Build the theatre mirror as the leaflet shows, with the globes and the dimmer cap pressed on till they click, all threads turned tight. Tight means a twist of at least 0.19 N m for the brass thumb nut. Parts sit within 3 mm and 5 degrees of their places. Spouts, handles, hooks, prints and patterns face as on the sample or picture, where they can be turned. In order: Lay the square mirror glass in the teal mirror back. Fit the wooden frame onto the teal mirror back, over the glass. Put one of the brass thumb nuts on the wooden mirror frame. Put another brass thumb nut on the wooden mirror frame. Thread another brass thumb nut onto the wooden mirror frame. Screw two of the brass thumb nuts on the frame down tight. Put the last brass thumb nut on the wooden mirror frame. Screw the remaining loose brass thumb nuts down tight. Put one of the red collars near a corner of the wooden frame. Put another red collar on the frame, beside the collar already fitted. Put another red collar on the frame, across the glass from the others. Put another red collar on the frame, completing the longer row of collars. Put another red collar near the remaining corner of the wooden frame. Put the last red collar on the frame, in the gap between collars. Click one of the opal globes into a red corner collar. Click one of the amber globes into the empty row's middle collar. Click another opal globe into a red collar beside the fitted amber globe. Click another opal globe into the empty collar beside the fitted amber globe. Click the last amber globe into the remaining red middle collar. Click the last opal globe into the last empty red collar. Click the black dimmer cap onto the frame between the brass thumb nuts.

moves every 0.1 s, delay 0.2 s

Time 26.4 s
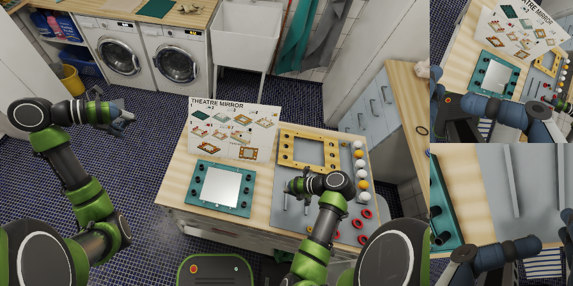C558 R572707321493599510594510468031t500526616i512574646m488574646e547655235 L437626348546581536586448505030t500473616i512426647m488427647e427650274 E500557

B499499512
hold
hold
R500489499t500473521i500477501m500477501 B500500501
R503478500t500431531i500481501m500481501
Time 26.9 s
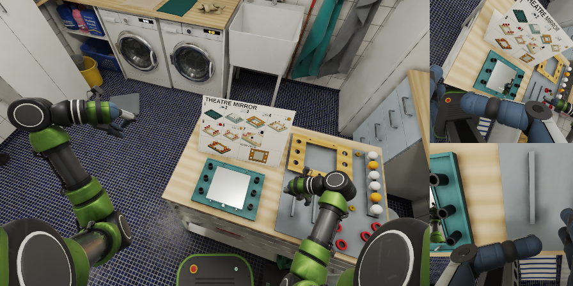C558 R572707321493599511594510468031t500526616i512574646m488574646e547655236 L437626348546581536586449505030t500473616i512426647m488427647e426650273 E500557

R512466505500502499500t500431526i500483499m500483499
R525462512500504499500t500445510i500494498m500494498
R539466520500506498500t500472500i500497499m500497499
R550475527500507497500
R557482530500508496500
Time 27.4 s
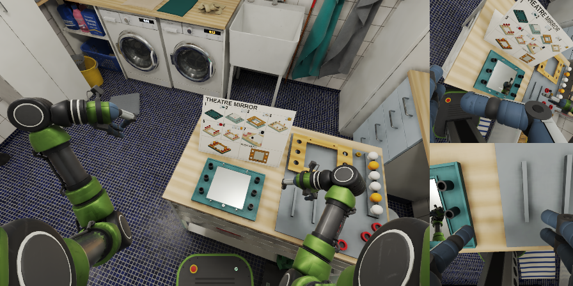C558 R578696324495599511593509465084t500452646i512552647m488552647e550655241 L437626348546581536586449505030t500473616i512426647m488427647e426650273 E500557

R560486532500508496500
R561486532501507496500
R561486531501505496500
R561486531501503496500
R561486531500502496500
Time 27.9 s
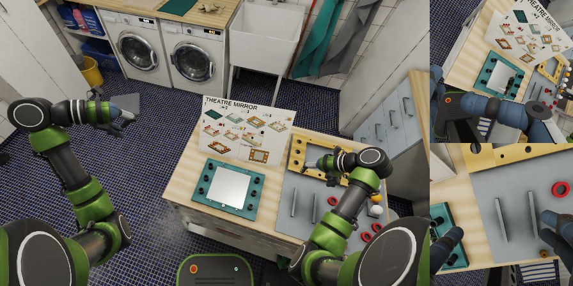C558 R601689337500599511590505456089t500447646i512552647m488552647e563654257 L437626348546581536586449505030t500473616i512426647m488427647e426650272 E500557

R561486532500501496500
R560486532500499496500
R560486532500497496500
R560486531501496496500
R560485532501494496500
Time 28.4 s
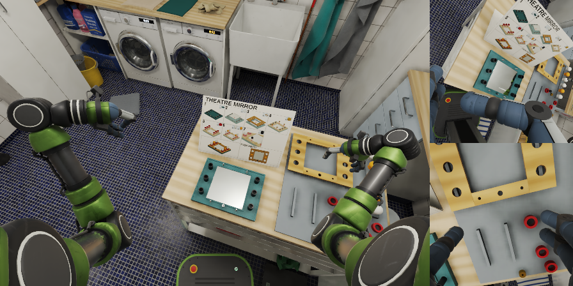C558 R625685350505599511589501455089t500447646i512552647m488552647e580646274 L437626348546581536586449505030t500473616i512426647m488427647e426650272 E500557

R560485531501493496500
R558486530501493496500
R553487528501493496500
R543489522501494497500
R532491516501495497500
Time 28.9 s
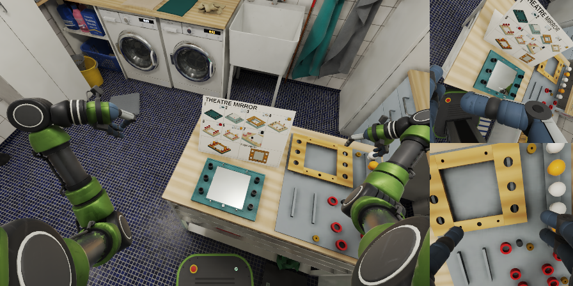C558 R647680361508599512593497462089t500447646i512552647m488552647e595634286 L437626348546581536586449505030t500473616i512426647m488427647e426650272 E500557

R519494509
R508496504500498499500
hold
R499498499
hold
